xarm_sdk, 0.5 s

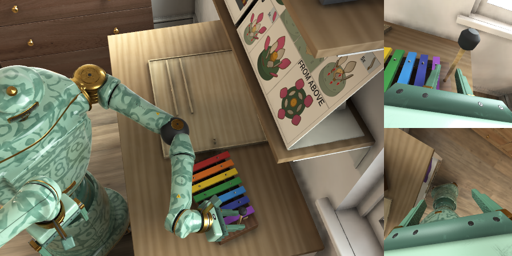R 417 -141 290, 0 0 -100, 0 -100 0, 110. L 707 225 96, 53 68 -51, 79 -61 1, 36. Base. Camera 867 -208 1206, -35 46 -82, 79 61 0
right.set_servo_cartesian([417.3, -140.5, 290.2, 180.0, 0.1, 0.0])
right.set_gripper_position(850)
left.set_servo_cartesian([707.2, 225.5, 95.8, 179.2, -59.0, 53.1])
left.set_gripper_position(275)
base.move(0.0, 0.0, 0.0)

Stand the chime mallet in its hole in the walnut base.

right.set_servo_cartesian([417.2, -140.6, 290.2, 180.0, 0.1, 0.0])
left.set_servo_cartesian([664.8, 167.8, 149.4, 179.1, -58.9, 52.9])
base.move(0.1, 0.1, 0.0)
